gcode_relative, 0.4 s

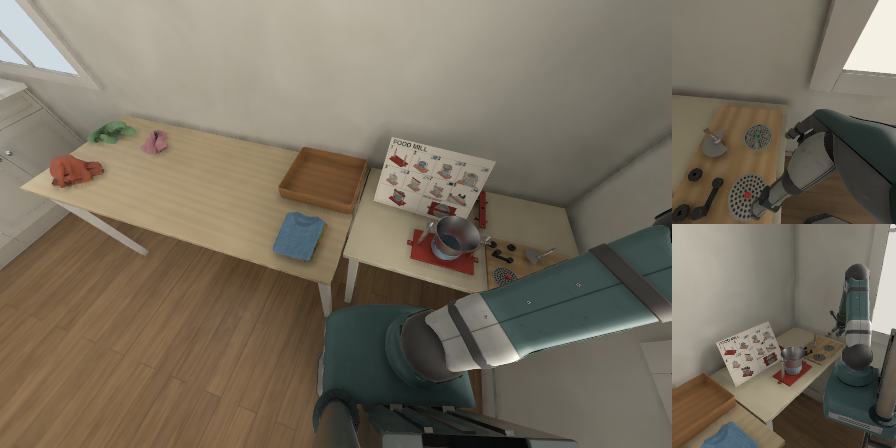R 257 -510 199, 58 -3 -81, -51 -79 -34, 69, tips 15 -12 123, 16 102 125, 6 44 75. Base. Head 2 56. Camera 11 175 863, 55 2 -83, 3 -100 0

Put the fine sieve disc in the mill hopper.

G91 G1 X7.2 Y-37.1 Z-31.3 A-3.5 B4.9 C8.2 S49.0
M100 (thumb) 0.1 16.7 1.7
M100 (index) -0.3 -16.0 2.3
